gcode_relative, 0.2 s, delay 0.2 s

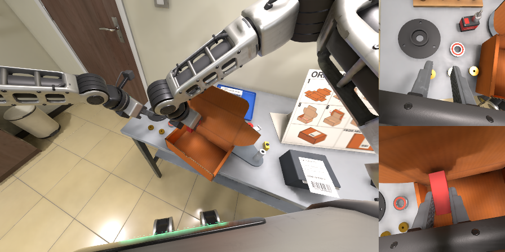R 415 -64 132, 35 -38 -86, -74 -68 0, 23. L 496 108 129, 41 -40 -82, -73 -69 -3, 30. Base. Head -8 52. Camera 115 -10 491, 61 -9 -78, -14 -99 0

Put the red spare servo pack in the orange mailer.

T1 G91 G1 X0.3 Y-0.2 Z-28.0 A0.0 B0.0 C0.0 S0.2
